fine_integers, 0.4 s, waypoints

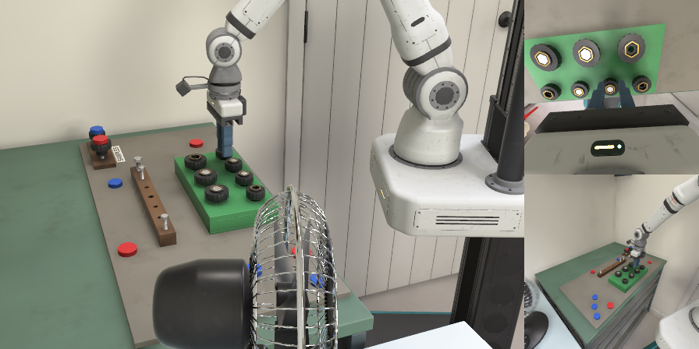R 516 58 107, 1 1 -100, 36 -93 0, 25. Camera 423 1285 658, 1 -89 -45, -100 -1 1
51613,5772,10730,-30843,-5741,-153,2487

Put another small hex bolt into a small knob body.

67277,7400,10339,-30816,-5877,-132,2487
